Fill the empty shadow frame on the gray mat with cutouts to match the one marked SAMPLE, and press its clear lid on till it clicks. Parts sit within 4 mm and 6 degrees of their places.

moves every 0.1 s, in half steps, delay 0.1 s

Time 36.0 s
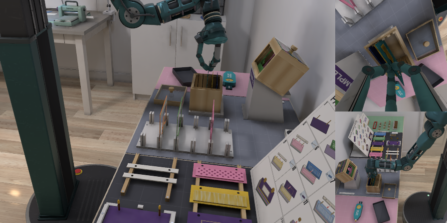C529 R540596506499600500464500593000t500493652i508505652m495503653e469549516

R500532500
R500520500
hold
hold
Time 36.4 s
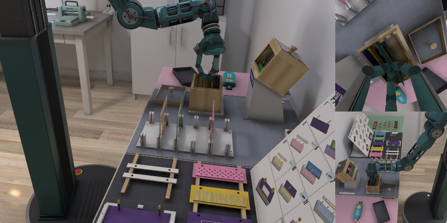C529 R540602506499600500464500593000t500493652i508505652m495503653e469550516

hold
hold
hold
Ri505503500
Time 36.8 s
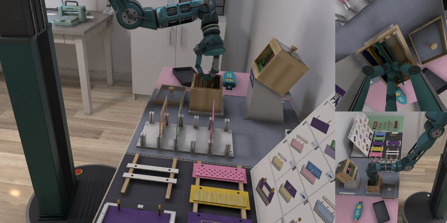C529 R540602506500600500464500593000t500493652i508505652m495503653e469550516

hold
Rt500515491
Ri505503500
Ri505503500
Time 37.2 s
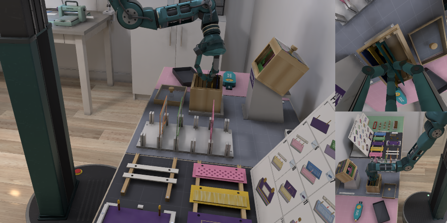C529 R540602507500600500464500593001t500493652i513507652m495503652e469550516

Ri505503501
hold
hold
hold
